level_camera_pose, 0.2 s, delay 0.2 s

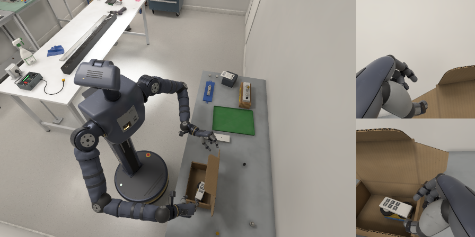R 80 1120 263, 24 74 63, 94 -2 -33, 24, tips 15 19 124, 15 75 125, 6 43 74, -10 40 64, -22 39 60. L 215 1023 532, 52 46 -72, -66 75 1, 25, tips 15 -19 124, 14 -75 125, 7 -44 73, -10 -40 66, -22 -39 60. Base. Camera 2126, 0 81 59, 100 -1 0
R520780316524574563594498467024t500500500i500500500m500500500r500500500l500500500 L554756383552546428434575501025t500500500i500500500m500500500r500500500l500500500 B500500500

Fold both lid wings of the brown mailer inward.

R528769296539558571588499452024t500501500i500499500r500500501l500500499 L557758386538552424416553494026m499500501l501499499
